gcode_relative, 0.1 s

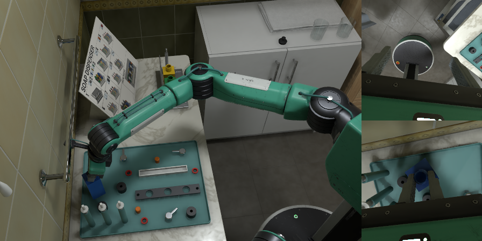R 714 -595 131, 31 -16 -94, -46 -89 0, 23. L 578 -17 360, 0 0 -100, 0 -100 0, 110. Base. Camera 793 47 1175, -34 -50 -79, -83 56 0

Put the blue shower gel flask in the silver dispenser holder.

T1 G91 G1 X-1.8 Y-1.8 Z9.2 A-0.2 B-0.3 C-0.5 S12.3
